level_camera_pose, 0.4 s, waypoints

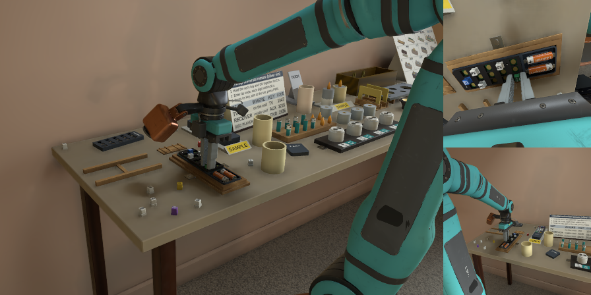R -21 430 907, -4 100 -3, 62 0 -78, 15. Camera 470, 1 39 92, 100 -3 0
R495607477496600497562500422015

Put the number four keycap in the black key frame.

R494604477496600496563500422015
